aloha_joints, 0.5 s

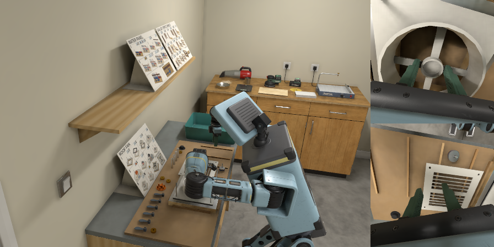R joints 116 81 -68 128 104 -106 33, 356 -372 179, 0 2 -100, -29 96 1, 40. L joints 120 9 -95 101 92 -86 86, 420 -30 68, 1 1 -100, 9 100 1, 51. Torso joints 409. Base. Camera 264 1439 1141, 14 -90 -42, -99 -16 2
[2.096, 0.156, -1.655, 1.758, 1.612, -1.498, 1.505, 0.47, 2.016, 1.416, -1.181, 2.237, 1.816, -1.850, 0.567, 0.37, 0.409, 0.000, 0.000, 0.000]

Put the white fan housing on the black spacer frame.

[2.125, 0.158, -1.621, 1.757, 1.648, -1.532, 1.503, 0.52, 2.014, 1.417, -1.175, 2.252, 1.820, -1.848, 0.739, 0.48, 0.409, 0.000, 0.000, 0.000]
